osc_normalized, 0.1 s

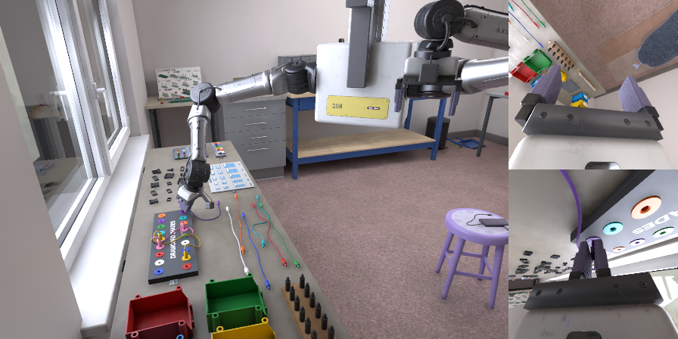R 412 -541 51, 2 -46 -89, 100 5 0, 10. L 430 221 482, 0 0 -100, 0 100 0, 94. Base. Camera 1225 250 634, -80 -47 -37, -49 87 -4

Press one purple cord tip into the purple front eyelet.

[-0.005, 0.004, -0.023, 0.000, 0.000, 0.000, 1.00, 0.000, 0.000, 0.000, 0.000, 0.000, 0.000, -1.00, 0.000, 0.000, 0.000]
